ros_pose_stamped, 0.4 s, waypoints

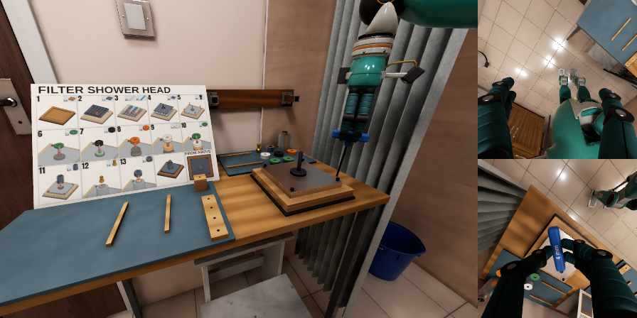R 205 -521 161, 1 1 -100, -14 99 1, 10, tips 0 -14 145, 12 13 146, -12 15 146. L 342 184 389, 0 0 -100, 0 -100 0, 126, tips 0 75 145, 12 -74 147, -12 -74 147. Base. Head -52 22. Camera 165 -73 251, 58 -73 -37, -78 -62 0
right_pose: {position: {x: 0.2048, y: -0.5207, z: 0.1611}, orientation: {x: -0.072, y: 0.997, z: 0.005, w: 0.007}}
right_gripper: {position: 0.0104}
right_thumb: {thumb_x: 0.0000, thumb_y: -0.0138, thumb_z: 0.1452}
right_index: {index_x: 0.0115, index_y: 0.0125, index_z: 0.1461}
right_middle: {middle_x: -0.0115, middle_y: 0.0149, middle_z: 0.1458}
left_pose: {position: {x: 0.3415, y: 0.1839, z: 0.3891}, orientation: {x: 1.000, y: 0.000, z: -0.002, w: 0.000}}
left_gripper: {position: 0.1261}
left_thumb: {thumb_x: 0.0000, thumb_y: 0.0751, thumb_z: 0.1454}
left_index: {index_x: 0.0115, index_y: -0.0740, index_z: 0.1466}
left_middle: {middle_x: -0.0115, middle_y: -0.0740, middle_z: 0.1466}
base: {forward: 0.0000, left: 0.0000, turn_left: 0.000}
head: {pan: -0.900, tilt: 0.383}

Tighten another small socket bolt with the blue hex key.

right_pose: {position: {x: 0.2034, y: -0.5209, z: 0.1617}, orientation: {x: -0.512, y: 0.859, z: -0.001, w: 0.010}}
right_gripper: {position: 0.0000}
right_thumb: {thumb_x: 0.0000, thumb_y: 0.0057, thumb_z: 0.1361}
right_index: {index_x: 0.0115, index_y: 0.0005, index_z: 0.1412}
right_middle: {middle_x: -0.0115, middle_y: -0.0057, middle_z: 0.1361}
left_pose: {position: {x: 0.3415, y: 0.1839, z: 0.3890}, orientation: {x: 1.000, y: 0.000, z: -0.002, w: 0.000}}
